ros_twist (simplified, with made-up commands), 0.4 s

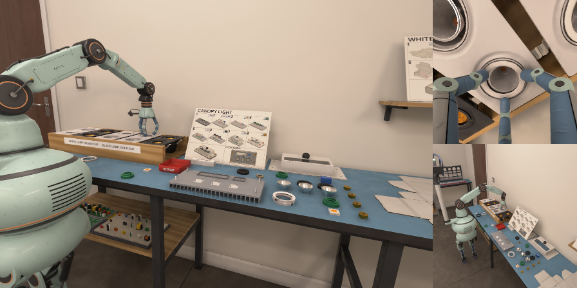R -98 -645 910, 0 0 -100, 28 -96 0, 56, tips 0 -37 146, 32 18 146, -30 18 146. Base. Camera -854 478 1150, 28 -93 -22, -96 -29 3

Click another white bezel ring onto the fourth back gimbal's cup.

twist: {linear: {x: -0.001, y: 0.001, z: -0.032}, angular: {x: 0.00, y: 0.00, z: 0.00}}
gripper: {position: 0.041}
thumb: {thumb_x: 0.000, thumb_y: 0.000, thumb_z: 0.000}
index: {index_x: 0.000, index_y: 0.000, index_z: 0.000}
middle: {middle_x: 0.000, middle_y: 0.000, middle_z: 0.000}
cmd_vel: {linear: {x: 0.000, y: 0.000}, angular: {z: 0.000}}
